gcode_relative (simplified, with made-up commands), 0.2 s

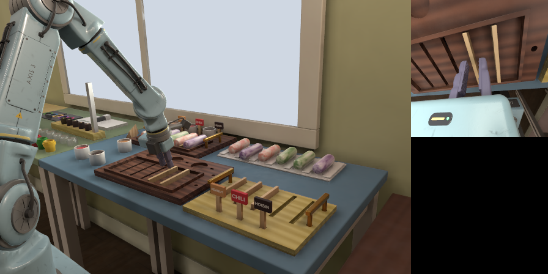R 525 65 62, 26 1 -96, 5 -100 0, 20. Base. Camera -89 -628 415, 72 63 -29, 65 -76 -5

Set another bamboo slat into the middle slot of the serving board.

G91 G1 X5.4 Y-34.9 Z13.1 A0.0 B0.0 C-0.5 S19.9
